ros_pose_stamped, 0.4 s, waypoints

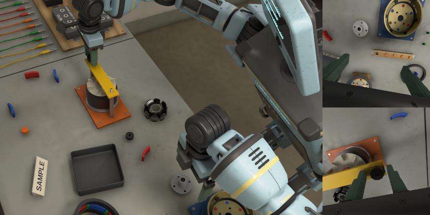R 573 -439 156, 1 -1 -100, 6 -100 1, 44. L 486 112 218, 1 -1 -100, 0 100 -1, 110. Base. Camera 810 478 1029, -32 -56 -76, -91 40 9
right_pose: {position: {x: 0.5725, y: -0.4386, z: 0.1557}, orientation: {x: 1.000, y: 0.029, z: 0.002, w: 0.006}}
right_gripper: {position: 0.0439}
left_pose: {position: {x: 0.4864, y: 0.1119, z: 0.2175}, orientation: {x: 0.000, y: 1.000, z: -0.003, w: 0.004}}
left_gripper: {position: 0.1100}
base: {forward: 0.0000, left: 0.0000, turn_left: 0.000}

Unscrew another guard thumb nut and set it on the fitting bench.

right_pose: {position: {x: 0.5728, y: -0.4389, z: 0.1556}, orientation: {x: 0.975, y: -0.223, z: 0.000, w: 0.005}}
left_pose: {position: {x: 0.4864, y: 0.1119, z: 0.2177}, orientation: {x: 0.000, y: 1.000, z: -0.003, w: 0.003}}
base: {forward: 0.0000, left: -0.0001, turn_left: 0.000}
